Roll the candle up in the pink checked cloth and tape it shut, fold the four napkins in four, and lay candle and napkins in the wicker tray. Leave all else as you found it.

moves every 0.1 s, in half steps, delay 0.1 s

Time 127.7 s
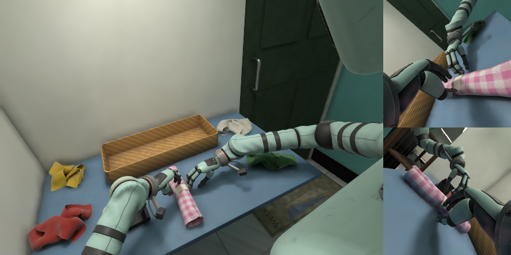C534 R492640369450584479422446468026t513520605i517560606m503558605e601602380 L474630359516594530453534419028t513481605i518440606m503440605e440611258

R506488500503498494500 L496478482494498503500
R503488500503498494500 L496478479493498504500
R503488500503500494500 L498478477493498504500
R504490499503500494500 L498480477493498504500
R503488500501500496500 L498482477493498504500
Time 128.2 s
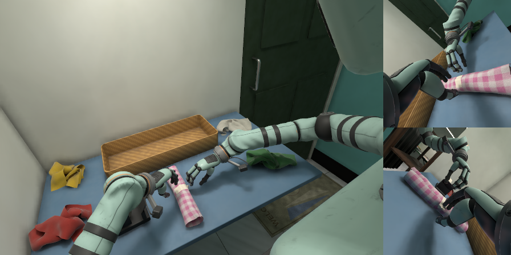C534 R492638370455587481420451466029t513519605i518560606m503561605e601597383 L472625354513596525454528416030t513482605i518439606m504439605e436605256

R501488499503500494500 L499484479494498503500
R501486499503500494500 L499482479494498503500
R501486499502500493500 L498484477491498503500
R500486497502500493500 L500484477491498503500
R501486499503500494500 L499484479493498504500
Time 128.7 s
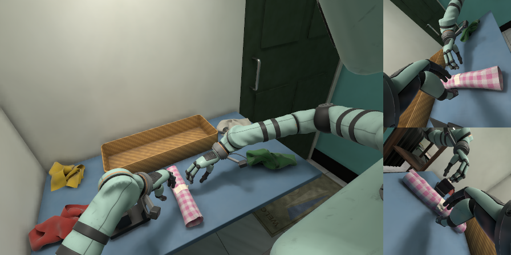C534 R493635370460590483417456465029t513519605i518560606m503561605e600590386 L471621348509598519455521413030t513482605i518439606m504439605e432599253

R501486499503500494500 L500484477494498503500
R501486499503500494500 L500484477494498503500
R501486499503500494500 L499484476493498504500
R500486497503500494500 L499486476493498504500
R501486496503500494500 L500486477494498503500
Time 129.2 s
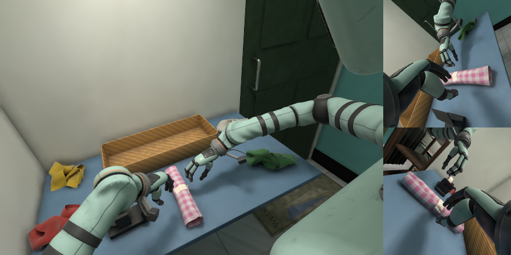C534 R492632370464592485415462464029t513519605i518560606m503561605e598583388 L471617341505599513457514411030t513482605i518439606m504439605e429592250

R503486497503500494500 L500488477494498503500e497488491
R501490499501500496500 L502490482496498501500
R501490499500500497500 L503492486496498501500
hold
hold
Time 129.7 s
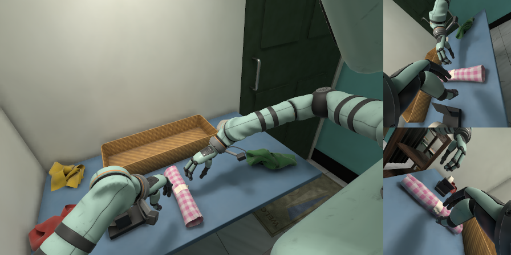C534 R493630370468594487413466464029t513519605i518560606m503561605e596578389 L470615336503600508458509409030t513482605i518439606m504439605e428588247

hold
hold
R496492496503500497500t500498500i500501500m500501500
R490488493503498494500t500493500i500507500m500506500e476476504
R485488490503498492500t500488500i500513500m500512500
R480486488504498487500t500484500i500517500m500516500
